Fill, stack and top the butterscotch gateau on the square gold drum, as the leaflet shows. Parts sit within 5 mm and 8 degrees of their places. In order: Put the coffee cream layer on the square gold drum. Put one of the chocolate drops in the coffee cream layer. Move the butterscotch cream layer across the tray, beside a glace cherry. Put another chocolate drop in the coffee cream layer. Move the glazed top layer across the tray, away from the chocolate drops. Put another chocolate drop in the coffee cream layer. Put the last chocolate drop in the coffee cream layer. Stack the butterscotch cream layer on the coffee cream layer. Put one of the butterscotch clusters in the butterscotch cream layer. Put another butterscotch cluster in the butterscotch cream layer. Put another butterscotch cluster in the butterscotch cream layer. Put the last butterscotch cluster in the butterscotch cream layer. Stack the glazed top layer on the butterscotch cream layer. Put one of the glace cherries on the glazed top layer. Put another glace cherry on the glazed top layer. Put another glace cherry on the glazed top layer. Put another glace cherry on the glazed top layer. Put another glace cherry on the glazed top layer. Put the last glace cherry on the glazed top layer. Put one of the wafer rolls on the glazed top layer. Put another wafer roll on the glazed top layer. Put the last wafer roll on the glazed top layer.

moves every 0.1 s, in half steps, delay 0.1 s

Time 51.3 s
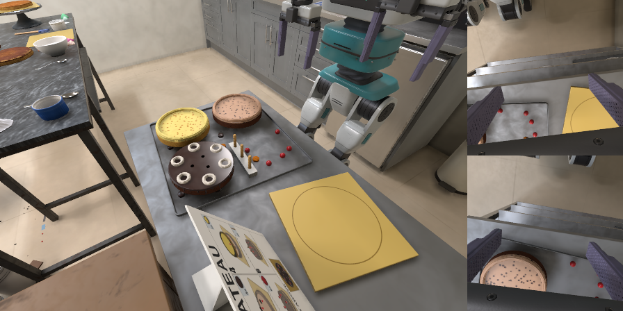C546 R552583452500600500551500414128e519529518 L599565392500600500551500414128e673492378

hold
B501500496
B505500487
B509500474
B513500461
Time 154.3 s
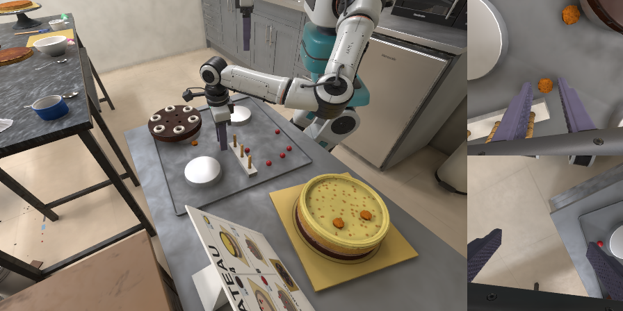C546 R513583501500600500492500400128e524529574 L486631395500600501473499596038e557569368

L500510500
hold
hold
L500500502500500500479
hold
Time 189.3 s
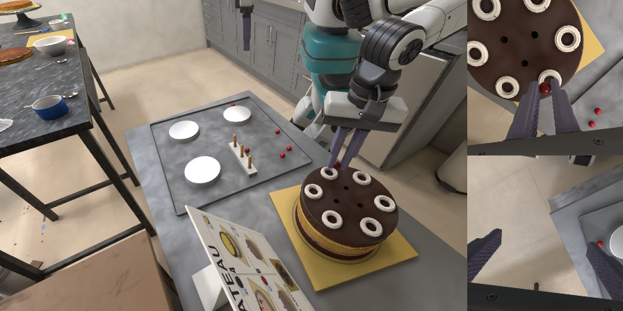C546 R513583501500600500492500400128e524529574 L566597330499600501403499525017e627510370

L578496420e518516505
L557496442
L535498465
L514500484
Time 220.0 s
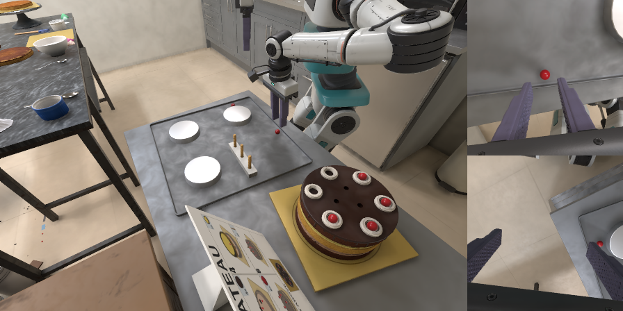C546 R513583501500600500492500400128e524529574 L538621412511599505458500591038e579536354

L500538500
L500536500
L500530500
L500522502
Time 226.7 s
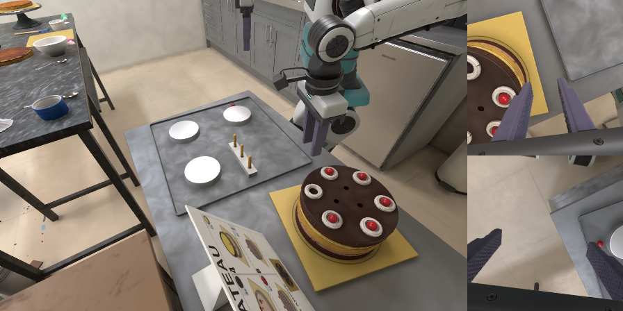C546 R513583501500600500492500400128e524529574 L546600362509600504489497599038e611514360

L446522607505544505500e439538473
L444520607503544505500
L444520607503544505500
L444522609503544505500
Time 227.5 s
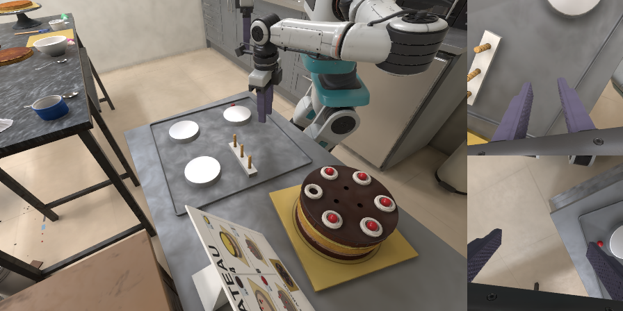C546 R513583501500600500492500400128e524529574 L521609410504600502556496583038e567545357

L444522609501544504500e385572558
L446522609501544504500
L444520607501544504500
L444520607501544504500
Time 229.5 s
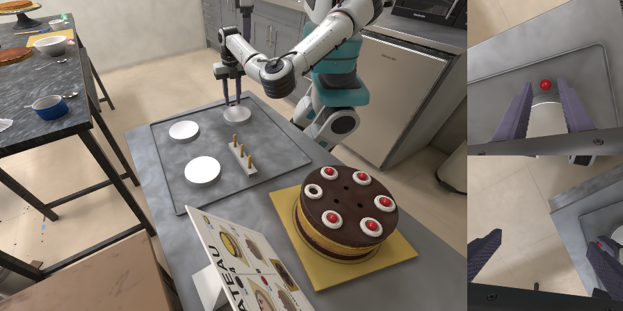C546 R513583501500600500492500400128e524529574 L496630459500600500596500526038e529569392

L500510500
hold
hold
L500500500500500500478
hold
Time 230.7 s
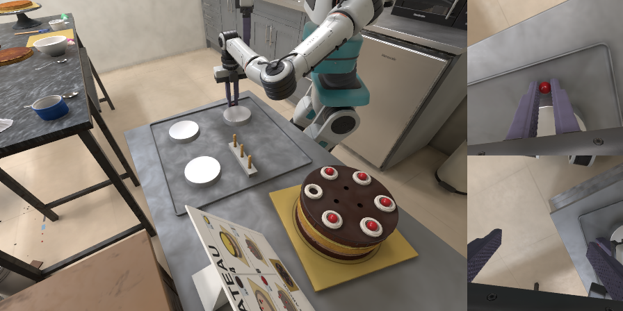C546 R513583501500600500492500400128e524529574 L496632459500600501596500526018e530569392

L500466500
L500460500
L500464500500500500504
L500478500
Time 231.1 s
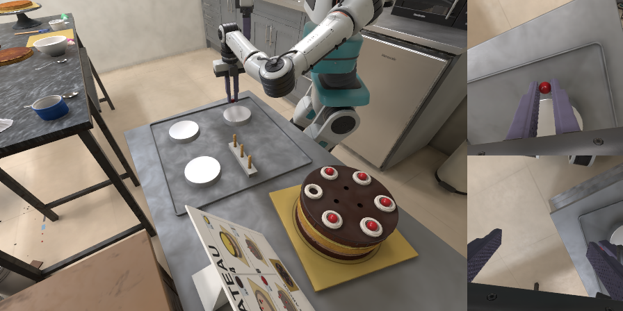C546 R513583501500600500492500400128e524529574 L496623459500600501596500526017e528566392

hold
hold
hold
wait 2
L506496485
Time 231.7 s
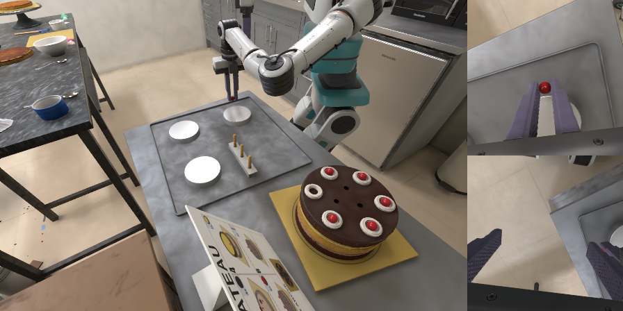C546 R513583501500600500492500400128e524529574 L496623459500600501596500526017e528566392

L513492466
L523488437
L533484410500500498500
L540480393
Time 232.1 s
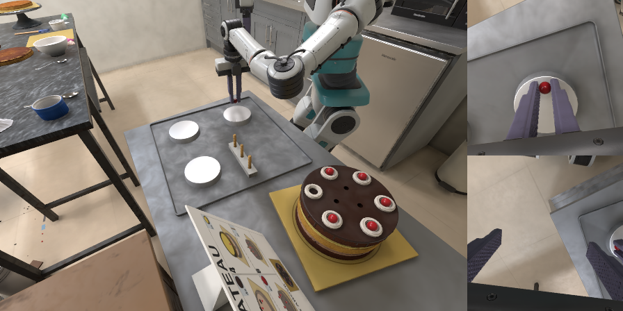C546 R513583501500600500492500400128e524529574 L500620446499600501596500526017e536563379

L543476387
L543476387
L543478387
L543478385
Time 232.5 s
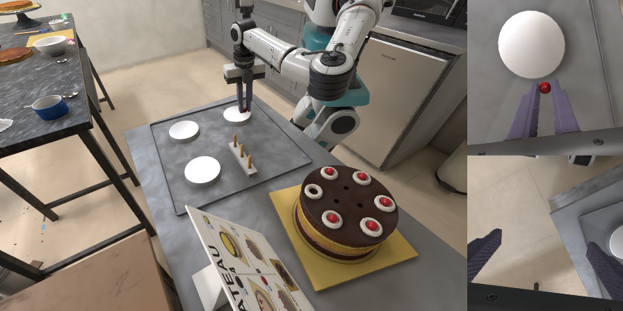C546 R513583501500600500492500400128e524529574 L510615420500600501596500526017e557551361

L541476385
L541476385
L543478385
L543478385
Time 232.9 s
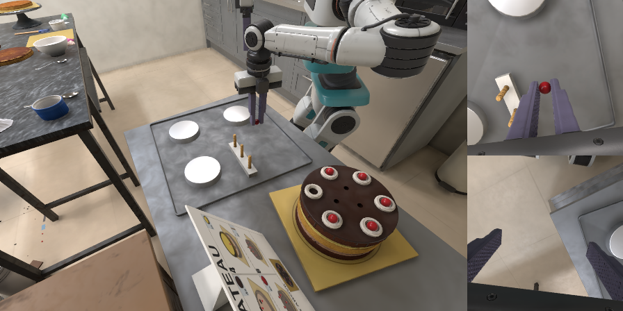C546 R513583501500600500492500400128e524529574 L519610394500600501597500526017e582533354

L541476385e594436506
L541476385e583452512
L543476385e568462516
L543478385
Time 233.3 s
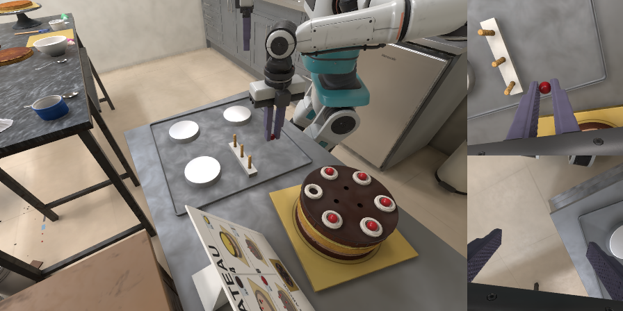C546 R513583501500600500492500400128e524529574 L528604368500600501596500526017e601521356

L541478385
L541478385
L543478385
L540478391e516500504
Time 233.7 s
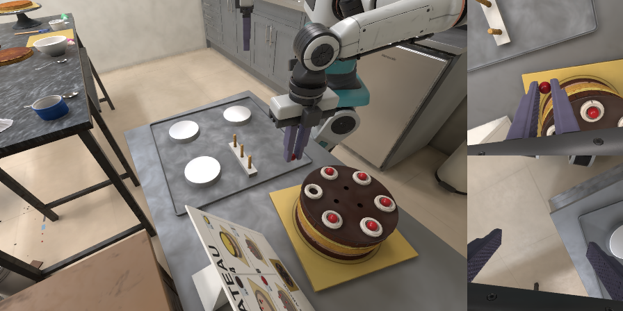C546 R513583501500600500492500400128e524529574 L538599342500600501596500526017e609516359

L536480402e508504501
L524486429e498506498
L514492458
L507496481
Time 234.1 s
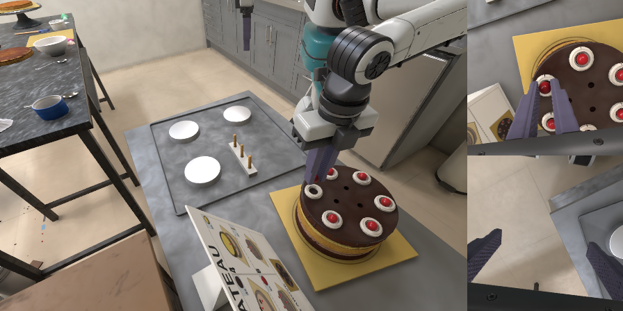C546 R513583501500600500492500400128e524529574 L544596326500600501596500526017e610518359

hold
hold
hold
L498510500
L498522502
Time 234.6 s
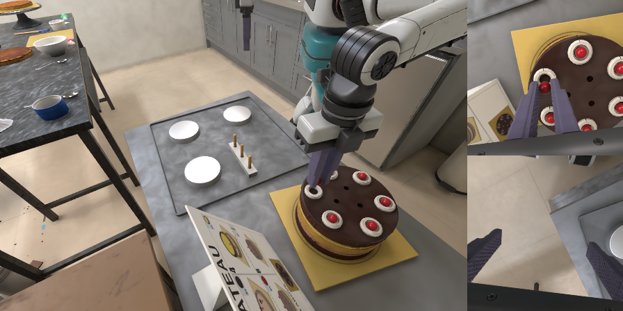C546 R513583501500600500492500400128e524529574 L544596325500600501596500526017e610518359

L500526502
L500526500
L500522500
L500516500500500500515
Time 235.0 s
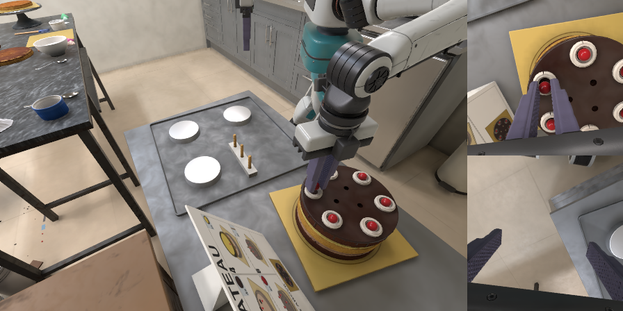C546 R513583501500600500492500400128e524529574 L544602326500600501596499526017e609518358

L500508500
hold
hold
L500500500
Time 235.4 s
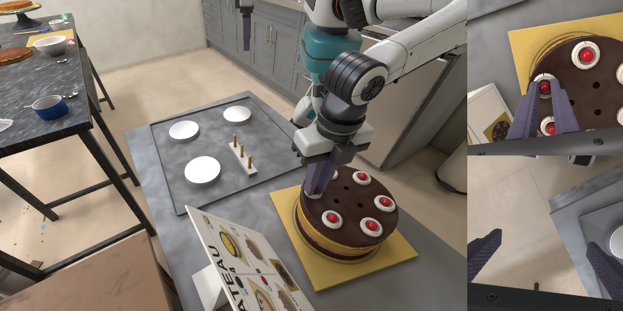C546 R513583501500600500492500400128e524529574 L544603326500600501596499526032e609519358

hold
hold
hold
L500484500
L495470505500500500492
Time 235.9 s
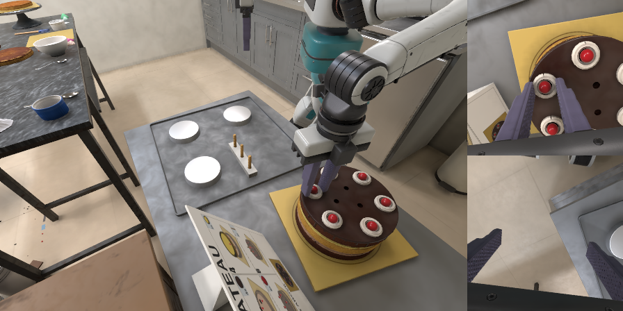C546 R513583501500600500492500400128e524529574 L544602326500600501596499526032e609518359

L471476532
L447492561
L430510579
L422524590
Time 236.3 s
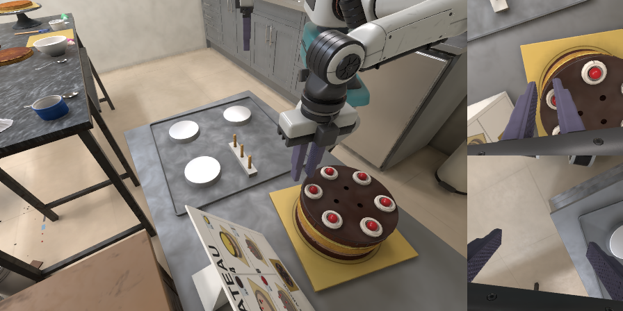C546 R513583501500600500492500400128e524529574 L533600337501600500596499526024e604519357

L420528592
L422528590500498502500
L425528586
L432524579
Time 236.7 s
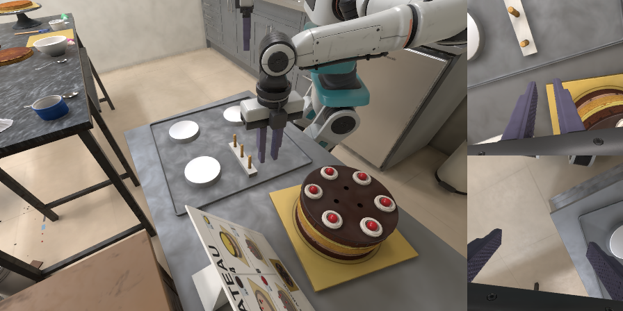C546 R513583501500600500492500400128e524529574 L516606357500600500596500527024e590527354

L451516558
L469510534
L486506516
hold
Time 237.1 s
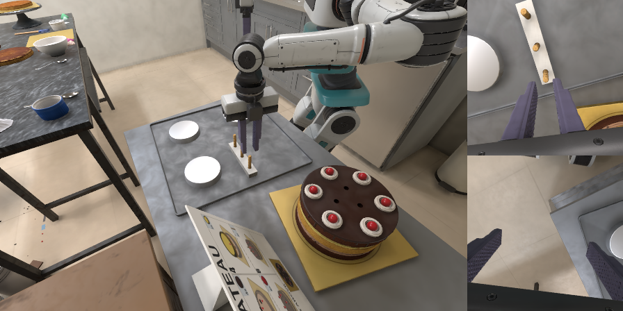C546 R513583501500600500492500400128e524529574 L508609366500600500596500527024e582533354

hold
hold
L500500500500500500485
hold
hold
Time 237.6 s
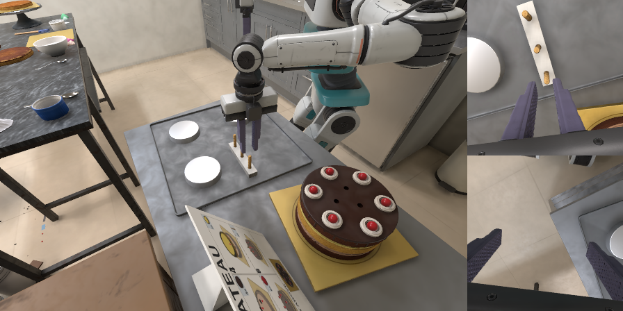C546 R513583501500600500492500400128e524529574 L508609366500600500596500527018e582533354

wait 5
L500500500500500500516
hold
hold
hold
hold
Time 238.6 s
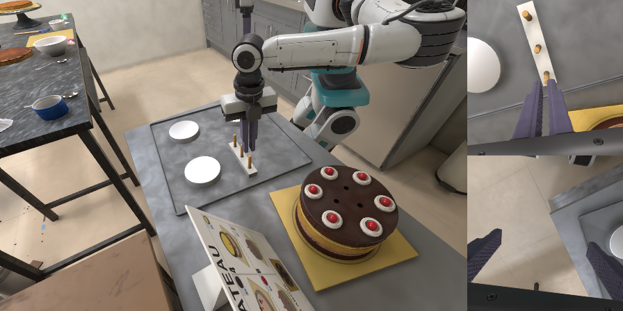C546 R513583501500600500492500400128e524529574 L508609366500600500596500527023e582533354

hold
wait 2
L502510498500502500500
L504520499
L504530501
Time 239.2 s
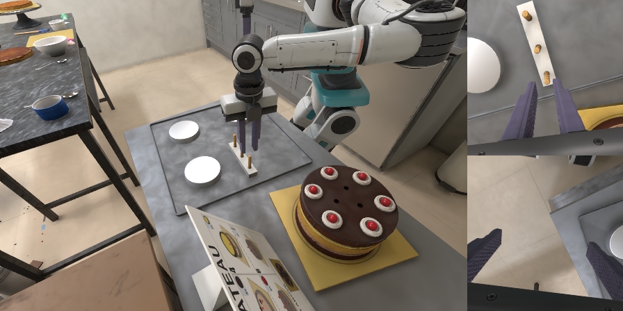C546 R513583501500600500492500400128e524529574 L509610366500600500596500526024e582533354

L502538500
L502536500
L502528500
L502522500
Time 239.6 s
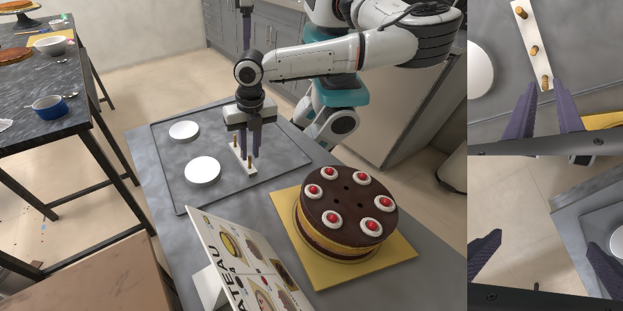C546 R513583501500600500492500400128e524529574 L509619366500600500596500526024e581534354

L500518500
L498512500
L500504500
hold
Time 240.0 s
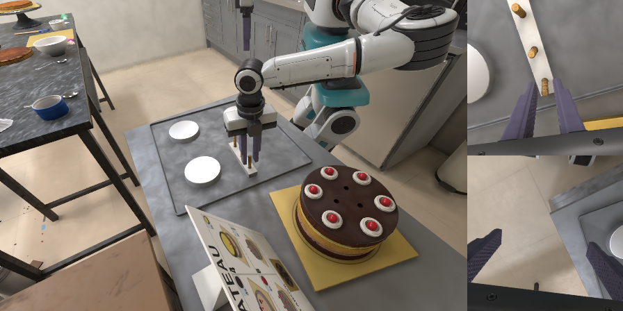C546 R513583501500600500492500400128e524529574 L509621366500600500596500526024e581534354

L500500500502500500485
hold
L500500500500500500500
hold
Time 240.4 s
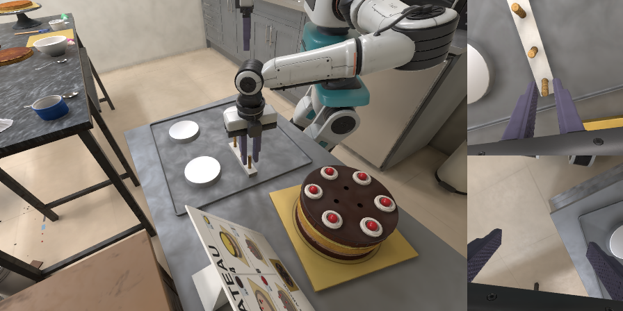C546 R513583501500600500492500400128e524529574 L509621366500600501596500526010e581534354

hold
hold
L500484500
L500464500
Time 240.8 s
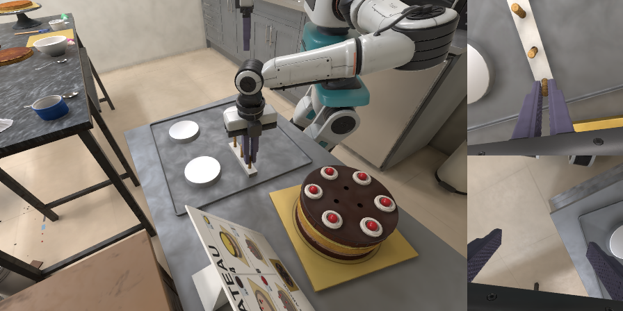C546 R513583501500600500492500400128e524529574 L509620366500600501596500526010e581534354

L500440500
L500422500
L500416500
L500420500
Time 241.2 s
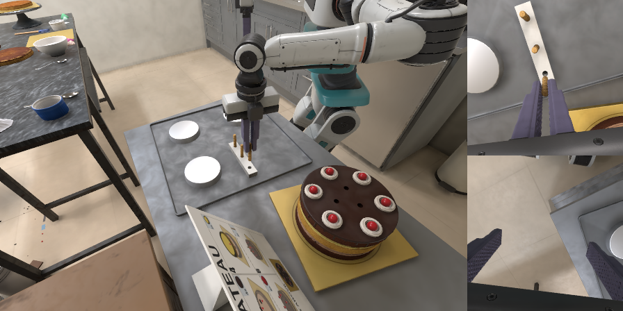C546 R513583501500600500492500400128e524529574 L509604366500600501596500526010e584532354

L500436498
L500458498
L500480500
hold
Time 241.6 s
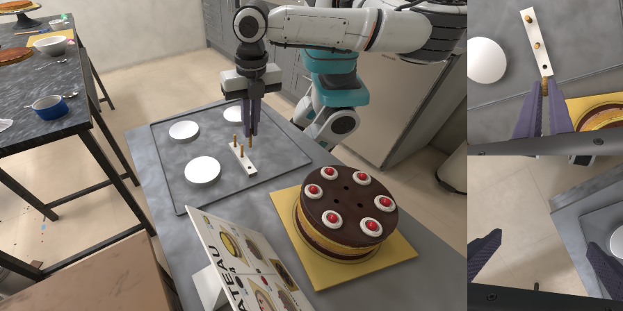C546 R513583501500600500492500400128e524529574 L509594366500600501596500526010e584532354

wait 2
L500500500
L502500498
L509498491e508498499
L523496481e524492499
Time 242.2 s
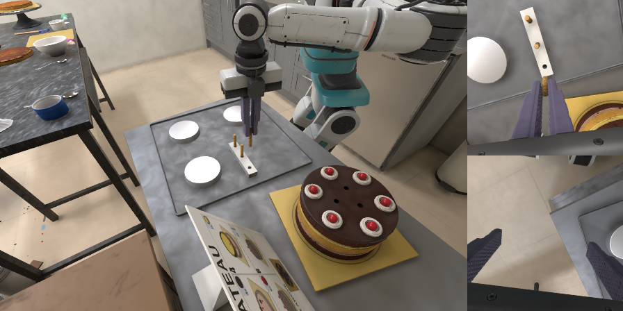C546 R513583501500600500492500400128e524529574 L510594366500600501596500526010e584531354

L544492464
L562490446
L576486434
L583484429
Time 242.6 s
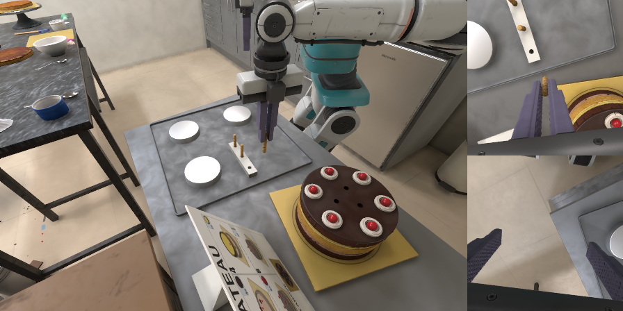C546 R513583501500600500492500400128e524529574 L523591354500600501596500526010e598524355

L586484425
L586486425
L585486427e559486523
L586484425e551492522
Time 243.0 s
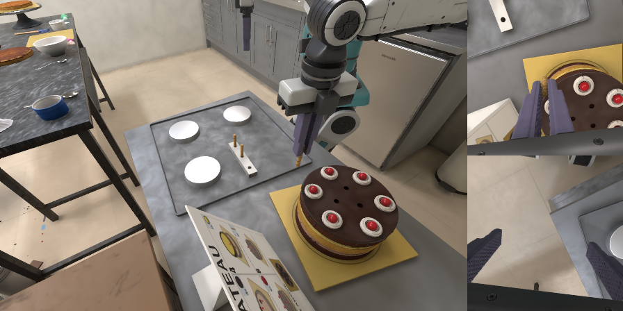C546 R513583501500600500492500400128e524529574 L542588338499600501596500526010e614518360

L586484425e544492520
L585488427498500498500e536496517
L578494433
L567502441
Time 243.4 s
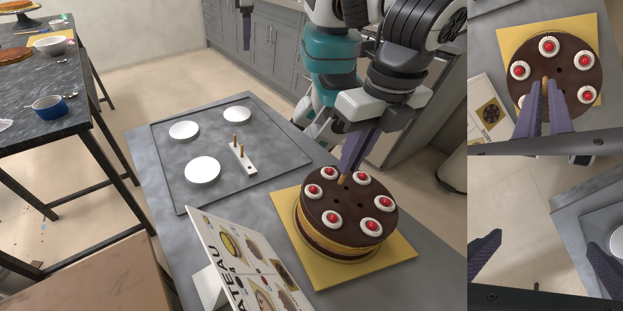C546 R513583501500600500492500400128e524529574 L561585322500600501596500526010e622517364

L544514464
L518520484
L505514495
hold
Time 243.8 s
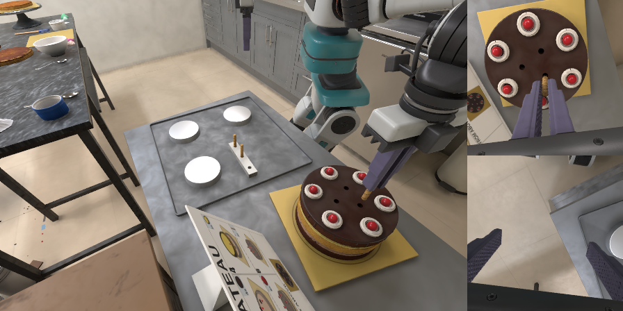C546 R513583501500600500492500400128e524529574 L567589317500600501597500526010e624517365

hold
hold
L500516500
L500530498
L498526498
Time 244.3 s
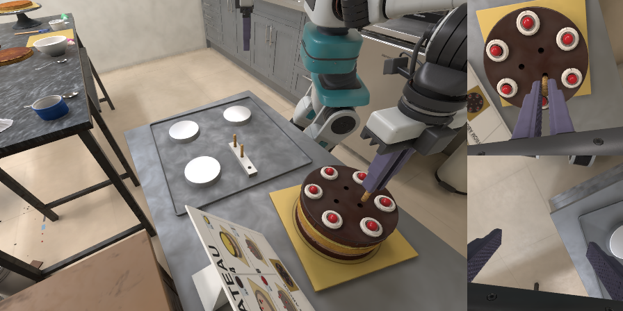C546 R513583501500600500492500400128e524529574 L567591317500600500596499526010e624518365

L500516500
L500516500
L500520500
L500522500
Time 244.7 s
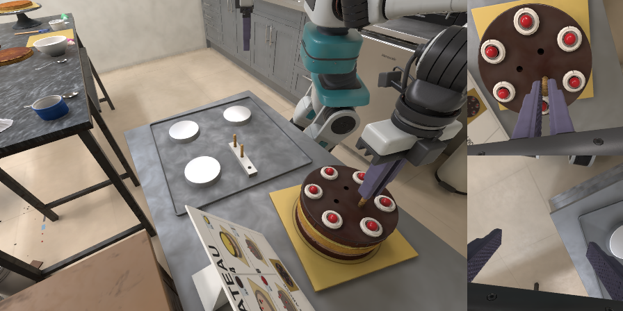C546 R513583501500600500492500400128e524529574 L567596316500600500596500526010e623519364

L500518500
L500510500
hold
hold
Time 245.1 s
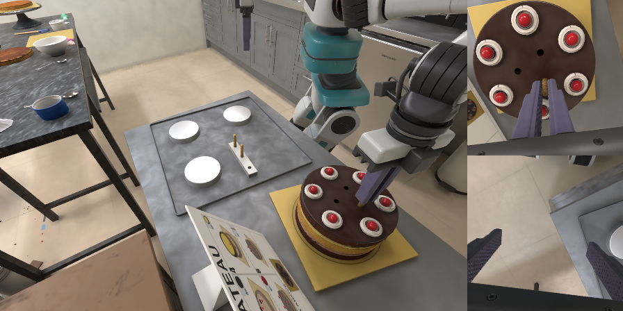C546 R513583501500600500492500400128e524529574 L567599316500600500596500526010e623520364

hold
L500498500500500500514
hold
L500500500
hold
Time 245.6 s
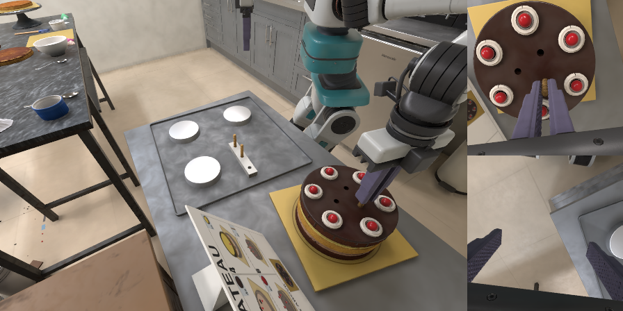C546 R513583501500600500492500400128e524529574 L567598316500600500596500526024e623519364

hold
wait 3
L500484500
L497468504
L483456518
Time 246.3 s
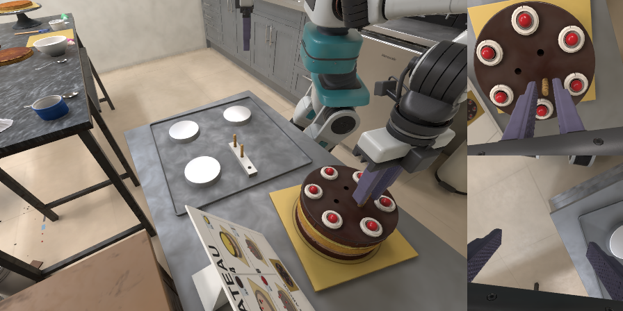C546 R513583501500600500492500400128e524529574 L567596316500600500596500526024e623518364

L463456535e496494499
L439484558
L420516575
L413528584
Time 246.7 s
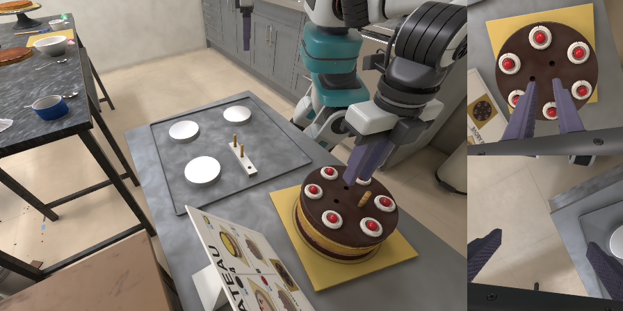C546 R513583501500600500492500400128e524529574 L556591326500600500596500526024e620517363

L415530585
L415530583e451518477
L415530585e441524475
L413528584e433532474
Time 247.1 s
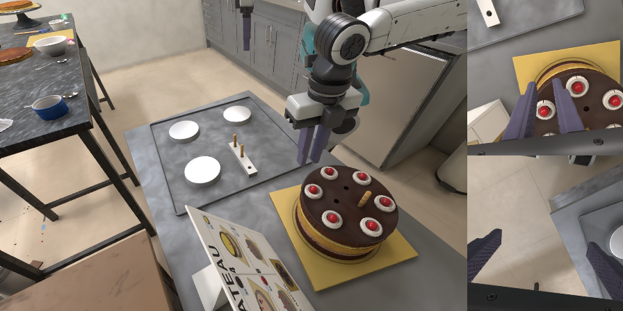C546 R513583501500600500492500400128e524529574 L535598348501600500596499526024e608521358

L413528584
L413530582
L415530583
L420526579
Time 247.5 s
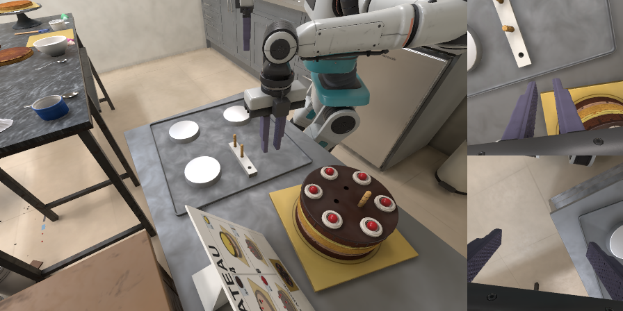C546 R513583501500600500492500400128e524529574 L518604364501600500596499526024e589530354

L429524571
L446518551
L467510532
L486504514
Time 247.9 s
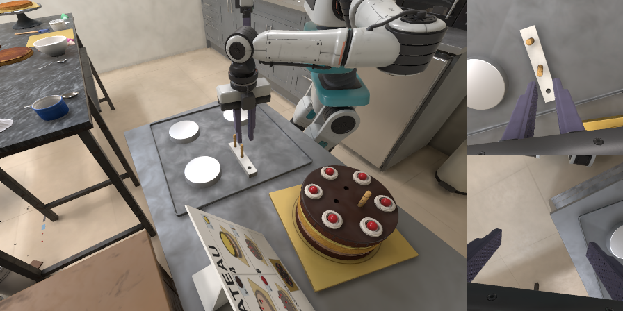C546 R513583501500600500492500400128e524529574 L504609378501600500596499526024e574538355

hold
hold
L500500500
hold
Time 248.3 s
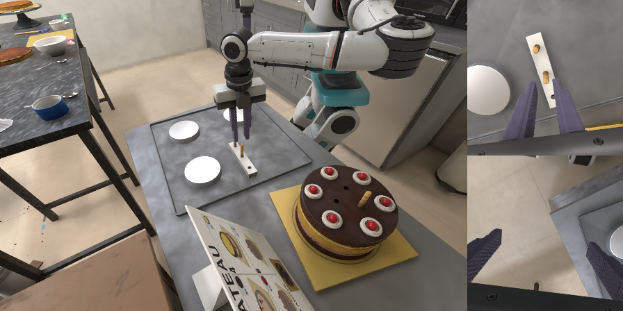C546 R513583501500600500492500400128e524529574 L503609379500600500596500526024e574538355

L500506500
L500514498
L502526498500500502500
L502536500
L502538500
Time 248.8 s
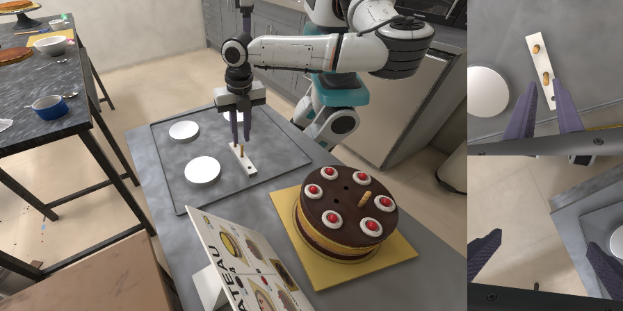C546 R513583501500600500492500400128e524529574 L503613379500600500596500526024e574539355

L500532500
L500526500
L500520500
L500514500
